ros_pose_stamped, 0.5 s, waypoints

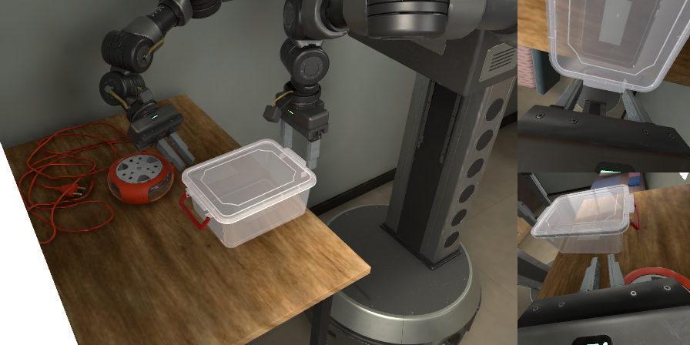R 620 -99 67, -23 83 -50, 96 26 0, 16. L 428 37 94, 0 0 -100, 1 -100 0, 71. Camera 956 700 719, -43 -65 -62, -84 55 0
right_pose: {position: {x: 0.6197, y: -0.0995, z: 0.0674}, orientation: {x: -0.526, y: -0.689, z: -0.303, w: 0.397}}
right_gripper: {position: 0.0164}
left_pose: {position: {x: 0.4278, y: 0.0367, z: 0.0938}, orientation: {x: 1.000, y: 0.007, z: 0.000, w: 0.000}}
left_gripper: {position: 0.0711}

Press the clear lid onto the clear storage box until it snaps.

right_pose: {position: {x: 0.6197, y: -0.0992, z: 0.0673}, orientation: {x: -0.526, y: -0.689, z: -0.303, w: 0.397}}
left_pose: {position: {x: 0.4280, y: 0.0367, z: 0.0996}, orientation: {x: 1.000, y: 0.006, z: 0.000, w: 0.000}}
left_gripper: {position: 0.0554}
